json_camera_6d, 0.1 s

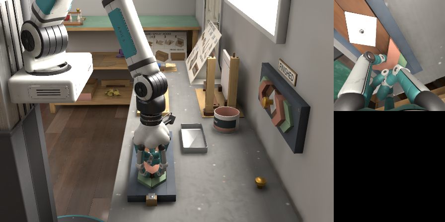R -41 164 1042, 0 91 40, 2 40 -91, 31, tips 0 -22 147, -21 7 87, 14 20 147, -14 20 147, 15 5 113. Base. Camera 622, 0 -91 -41
{"arm": {"position": [-0.041, 0.164, 1.042], "rotation": [1.000, -0.012, 0.019, 0.023, 0.404, -0.915], "gripper": 0.031, "thumb": [0.000, -0.022, 0.147], "index": [-0.021, 0.007, 0.087], "middle": [0.014, 0.020, 0.147], "ring": [-0.014, 0.020, 0.147], "little": [0.015, 0.005, 0.113]}, "base": [0.000, 0.000, 0.000]}

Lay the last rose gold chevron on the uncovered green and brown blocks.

{"arm": {"position": [-0.042, 0.165, 1.042], "rotation": [1.000, -0.012, 0.019, 0.022, 0.405, -0.914], "gripper": 0.017, "thumb": [0.000, -0.016, 0.144], "index": [-0.020, 0.006, 0.091], "middle": [0.011, 0.018, 0.146], "ring": [-0.011, 0.018, 0.146], "little": [0.017, 0.006, 0.108]}, "base": [0.000, 0.000, 0.000]}
